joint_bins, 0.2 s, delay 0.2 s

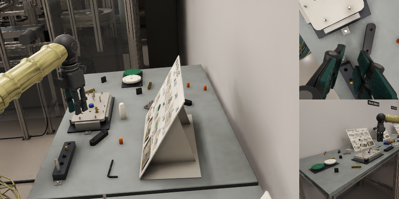R joints 143 91 47 123 -86 -98 12, 521 -515 141, 2 1 -100, 35 -94 0, 26. Torso joints 614. Base. Camera 226 -1653 672, 42 80 -42, 86 -50 -8

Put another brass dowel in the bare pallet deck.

124 148 133 130 115 121 113 59 128 128 128 128
